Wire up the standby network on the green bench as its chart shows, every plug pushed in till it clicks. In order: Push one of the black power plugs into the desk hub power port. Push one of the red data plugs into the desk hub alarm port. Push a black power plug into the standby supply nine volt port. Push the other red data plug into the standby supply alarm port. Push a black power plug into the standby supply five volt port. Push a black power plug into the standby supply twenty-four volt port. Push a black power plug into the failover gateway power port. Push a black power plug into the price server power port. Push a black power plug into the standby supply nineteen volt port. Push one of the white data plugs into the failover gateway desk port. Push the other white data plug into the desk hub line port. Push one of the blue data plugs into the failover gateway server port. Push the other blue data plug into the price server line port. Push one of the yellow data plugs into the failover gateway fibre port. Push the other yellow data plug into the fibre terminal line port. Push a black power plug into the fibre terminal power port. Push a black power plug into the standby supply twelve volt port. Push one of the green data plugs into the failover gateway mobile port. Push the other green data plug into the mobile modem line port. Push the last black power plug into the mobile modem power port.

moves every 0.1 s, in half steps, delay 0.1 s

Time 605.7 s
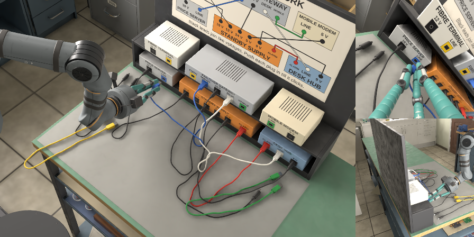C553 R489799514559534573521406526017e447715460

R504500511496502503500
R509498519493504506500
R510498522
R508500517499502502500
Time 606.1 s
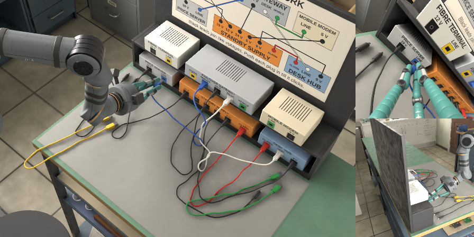C553 R491799517560538571524407529017e447712464

R508500511
R507500508
R507500508
R508500511
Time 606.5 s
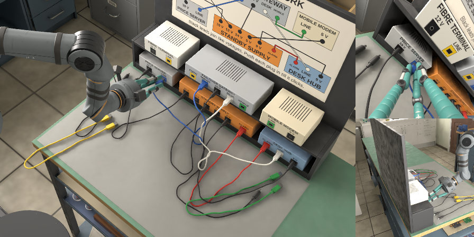C553 R492799519560537571525407528017e447712466

R511500514
R514500517
R519500522
R521500525
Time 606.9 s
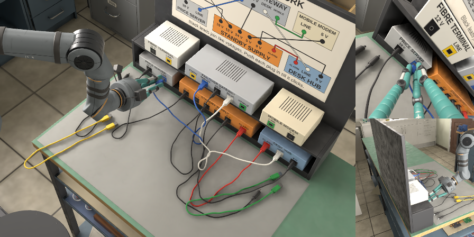C553 R492799519560539570526408529017e448711467

R524500529
R525502531
hold
R512500517
